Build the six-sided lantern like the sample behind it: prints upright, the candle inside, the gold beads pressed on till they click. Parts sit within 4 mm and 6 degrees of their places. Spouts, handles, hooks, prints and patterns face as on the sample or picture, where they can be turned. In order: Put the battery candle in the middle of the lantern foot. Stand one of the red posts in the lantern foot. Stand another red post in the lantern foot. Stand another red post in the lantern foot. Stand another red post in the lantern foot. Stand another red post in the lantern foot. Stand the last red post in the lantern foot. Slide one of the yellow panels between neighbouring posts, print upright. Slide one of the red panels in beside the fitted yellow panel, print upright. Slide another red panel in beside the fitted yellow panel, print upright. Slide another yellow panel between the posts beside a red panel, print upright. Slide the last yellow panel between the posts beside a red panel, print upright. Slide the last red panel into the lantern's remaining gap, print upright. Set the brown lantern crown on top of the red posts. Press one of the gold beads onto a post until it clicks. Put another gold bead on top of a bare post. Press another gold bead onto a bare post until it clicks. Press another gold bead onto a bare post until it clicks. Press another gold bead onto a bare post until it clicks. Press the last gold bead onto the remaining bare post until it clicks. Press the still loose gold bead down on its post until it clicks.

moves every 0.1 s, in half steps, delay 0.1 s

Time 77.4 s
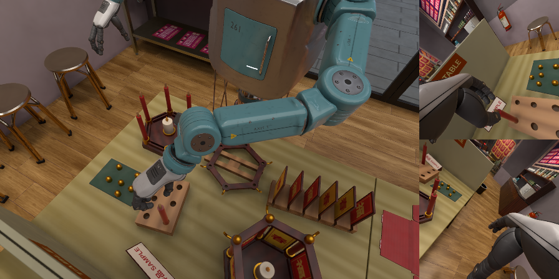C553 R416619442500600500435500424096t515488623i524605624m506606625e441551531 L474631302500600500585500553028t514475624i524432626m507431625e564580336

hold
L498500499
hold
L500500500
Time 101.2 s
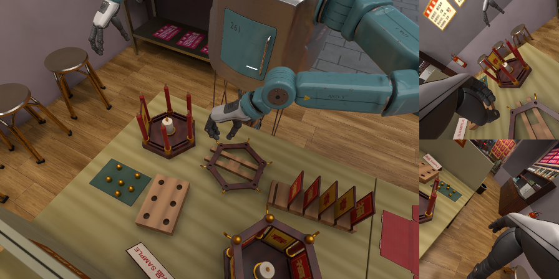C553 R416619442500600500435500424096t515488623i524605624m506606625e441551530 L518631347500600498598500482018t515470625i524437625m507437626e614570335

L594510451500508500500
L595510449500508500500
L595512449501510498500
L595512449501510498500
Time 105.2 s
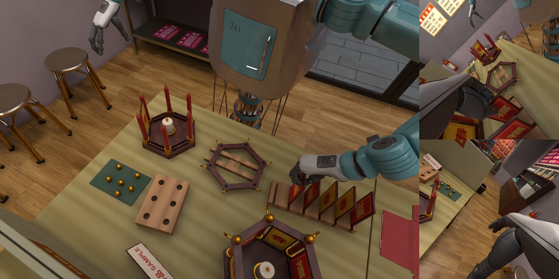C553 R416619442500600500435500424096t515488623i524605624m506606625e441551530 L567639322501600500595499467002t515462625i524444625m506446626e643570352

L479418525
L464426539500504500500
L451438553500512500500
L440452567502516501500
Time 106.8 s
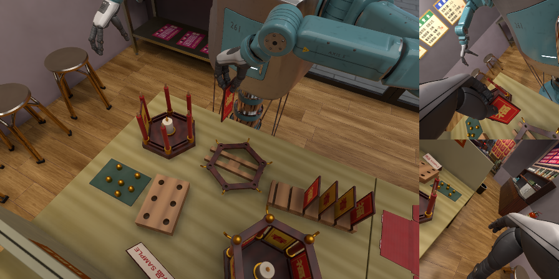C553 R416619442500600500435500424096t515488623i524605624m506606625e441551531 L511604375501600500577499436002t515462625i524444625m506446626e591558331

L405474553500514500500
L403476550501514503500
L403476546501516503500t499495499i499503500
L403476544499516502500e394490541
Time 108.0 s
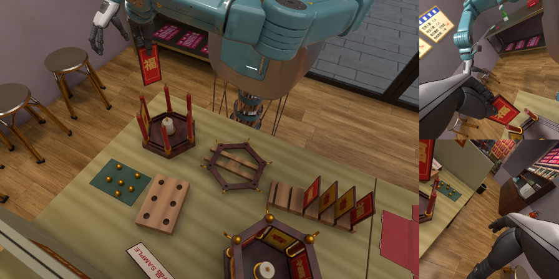C553 R416619442500600500435500424096t515488623i524605624m506606625e441551531 L456600401501600499555499417002t515462625i524445626m506446626e533559356

hold
L500504500
hold
hold
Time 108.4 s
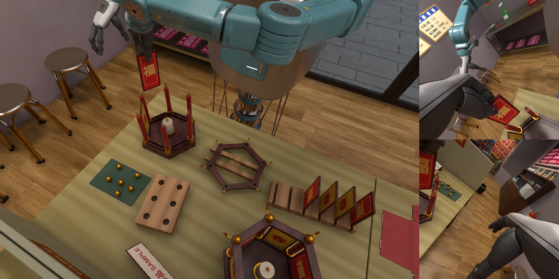C553 R416619442500600500435500424096t515488623i524605624m506606625e441551531 L456604401500600499556499417002t515462625i524445626m506446626e534560356

hold
L499516502503506497500
L501536504504510495500
L499562502
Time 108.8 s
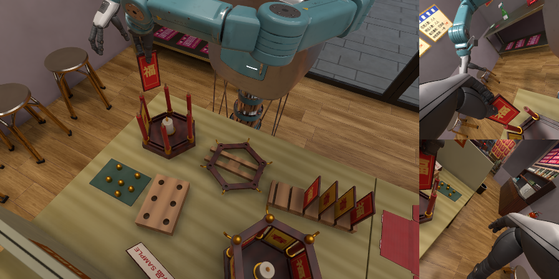C553 R416619442500600500435500424096t515488623i524605624m506606625e441551531 L456606402501600501553500415002t515462625i524445626m506446626e532563357

L500580500
L500590500e499546502
L500590500e499546504
L499584502e498546506
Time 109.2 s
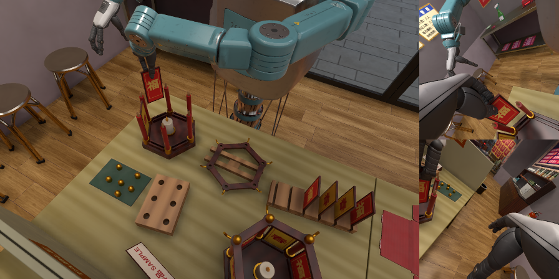C553 R416619442500600500435500424096t515488623i524605624m506606625e441551531 L456623402502600501552500415002t515462625i524445626m506446626e532573358

L500576500e500542506
L500550500e500526506
L500526500
hold
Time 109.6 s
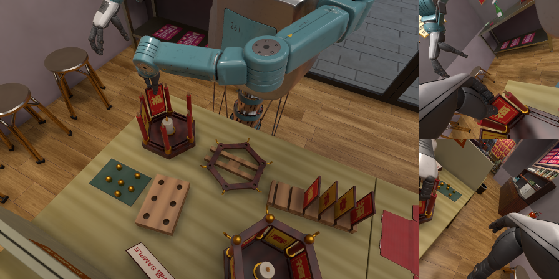C553 R416619442500600500435500424096t515488623i524605624m506606625e441551531 L456637402502600501552500415002t515462625i524445626m506446626e532579359

L500502500
hold
hold
L500500500
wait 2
L501504498
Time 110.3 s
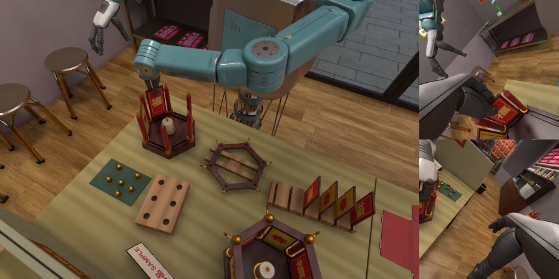C553 R416619442500600500435500424096t515488623i524605624m506606625e441551531 L456638402502600501552500415002t515462625i524445626m506446626e532580359

L503506499
L502510501
L500510500
L498512499501500498500e500520506
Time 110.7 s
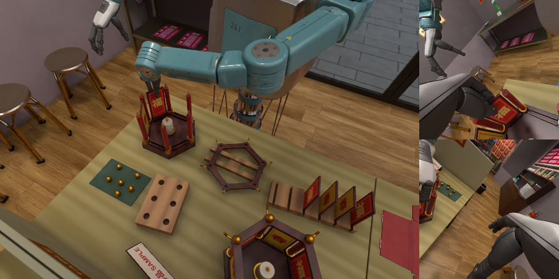C553 R416619442500600500435500424096t515488623i524605624m506606625e441551531 L456640402502600501552500415002t515462625i524445626m506446626e532581359

L498514499
L498516499503496499500
L496514499503496499500
L498510499
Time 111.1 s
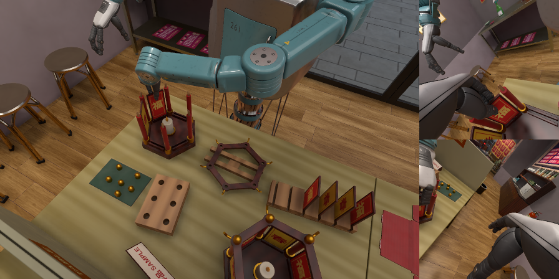C553 R416619442500600500435500424096t515488623i524605624m506606625e441551531 L456643402503600502554500416002t515462625i524445626m506446626e532584360

L500504500501498498500
hold
hold
hold
Lt500497499i500501499m500502499
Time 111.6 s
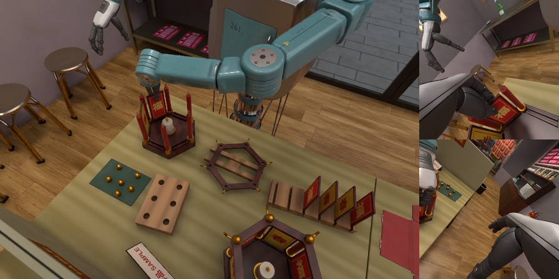C553 R416619442500600500435500424096t515488623i524605624m506606625e441551531 L456643402504600503554500416002t514462625i524445626m506446626e532585360

L500498500t501500500i500499500m500501500
Lt500501500m500499500
Lt500502500i500498500m500498500
Lt500502500i500498500m500497500
L500496500t500503500i500497500m500497500
L500482500t500507499i500492500m500492499
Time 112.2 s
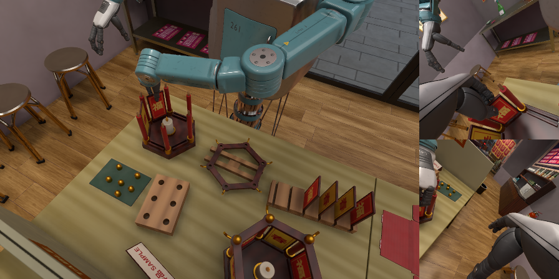C553 R416619442500600500435500424096t515488623i524605624m506606625e441551531 L456643402504600503554500416007t515465626i524443626m506443626e532584360

L500464500t500506499i500494500
L503444499t500504499
L510430495t500501500m500499500
L532432485500498500500
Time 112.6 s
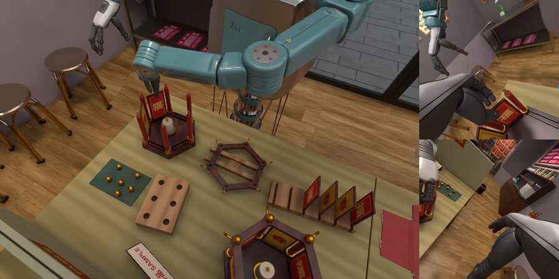C553 R416619442500600500435500424096t515488623i524605624m506606625e441551531 L456634401504600503554500416019t515470625i524436626m506436625e533579357

L556446476500494500500e551462441
L579472465500488500500
L593496461500486500500
L598508459500486500500
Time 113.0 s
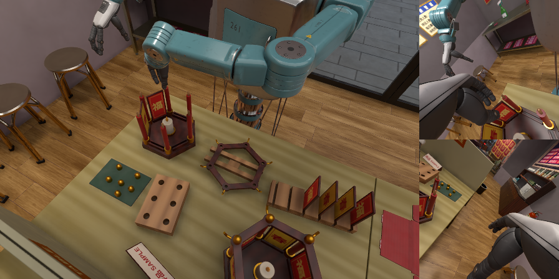C553 R416619442500600500435500424096t515488623i524605624m506606625e441551531 L469625396503600502560500420019t515470625i524436626m506437625e548573343

L598510459500486500500e598492446
L598510459500488500500e602490454
L598510459501488498500e603494462
L597512456499488497500e604496471
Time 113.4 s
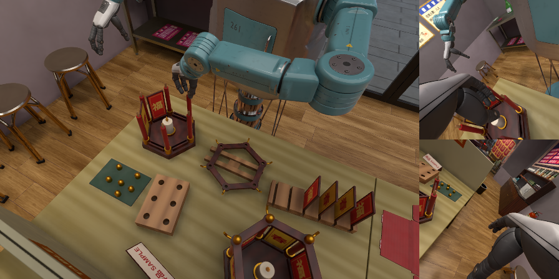C553 R416619442500600500435500424096t515488623i524605624m506606625e441551531 L490627387502600502567500426019t515470625i524436626m506437625e570572333

L595510454498486499500
L594510451500486500500
L593510449501488498500
L590510443499488497500
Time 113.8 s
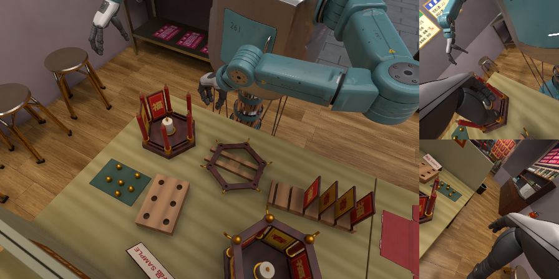C553 R416619442500600500435500424096t515488623i524605624m506606625e441551531 L511629377502600502575500434019t515470625i524436626m506437625e595572331

L589510441498486499500
L588510438500486500500
L586510438500486500500e604492536
L583510435498486499500e592488541
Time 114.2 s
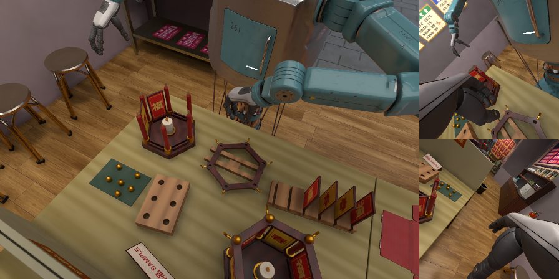C553 R416619442500600500435500424096t515488623i524605624m506606625e441551531 L530631364501600502581500442019t515470625i524436626m506437625e620572337

L580510430498486499500
L579512427501488498500
L577510426501488498500
L575510426498486499500
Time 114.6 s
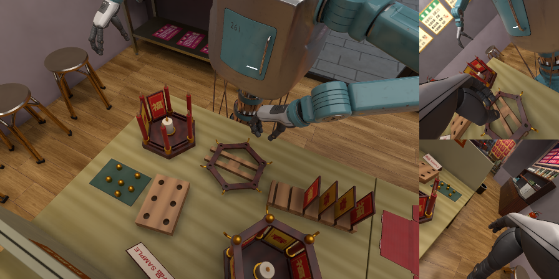C553 R416619442500600500435500424096t515488623i524605624m506606625e441551531 L548633349501600502586500450019t515470625i524436626m506437625e637571347

L574510423498486499500
L574510423498486499500
L572510423498486499500
L571510425498488499500
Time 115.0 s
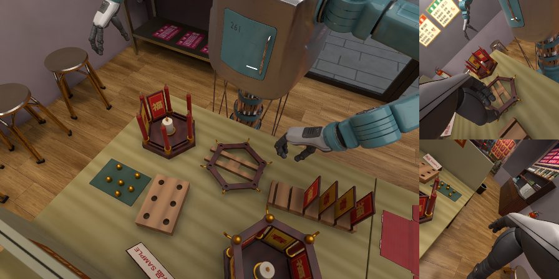C553 R416619442500600500435500424096t515488623i524605624m506606625e441551531 L564635333501600501591500459019t515470625i524436626m506437625e645569354

L568510430500488500500
L552508445500490500500
L533504465498494499500
L516502482
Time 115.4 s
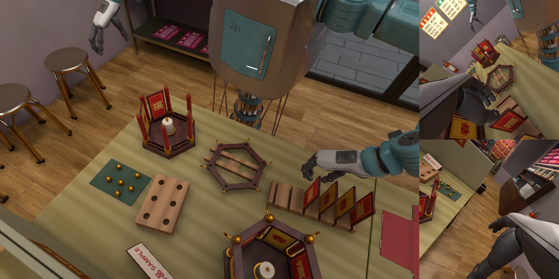C553 R416619442500600500435500424096t515488623i524605624m506606625e441551531 L577637320500600501594500466019t515470625i524436626m506437625e646569356

hold
L500500500
hold
hold
L500508500500498500500
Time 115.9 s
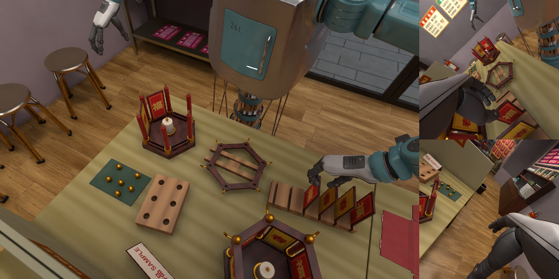C553 R416619442500600500435500424096t515488623i524605624m506606625e441551531 L578637318500600500594500467019t515470625i524436626m506437625e646569356

L502520501
L502534501
L499542502
L500536500
